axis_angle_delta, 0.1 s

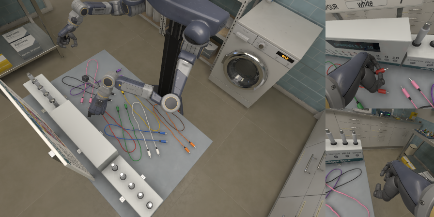R 439 -401 127, 24 34 -91, 82 -58 0, 14, tips 17 26 106, 18 67 107, 6 43 74, -10 40 66, -21 39 59. L 592 -5 75, 10 -43 -90, -85 -50 14, 2, tips 18 -34 106, 19 -57 108, 6 -45 63, -10 -43 56, -22 -42 51. Base. Camera 732 521 982, -41 -26 -88, -67 73 10

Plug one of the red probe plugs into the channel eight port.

right position: 0.0 0.0 0.0; gripper: 1.4; thumb: 0.0 0.0 0.0; index: 0.0 0.0 0.0; middle: 0.0 0.0 0.0; ring: 0.0 0.0 0.1; little: 0.0 0.0 0.0
left position: 0.1 0.3 0.0; rotation: -0.02 0.11 0.99 9.1; gripper: 0.0; thumb: 0.1 -0.4 -0.2; index: 0.1 0.5 -0.3; middle: 0.0 0.0 0.0; ring: 0.0 -0.1 0.0; little: 0.0 0.0 0.0
base: 0.0 0.0 0.0
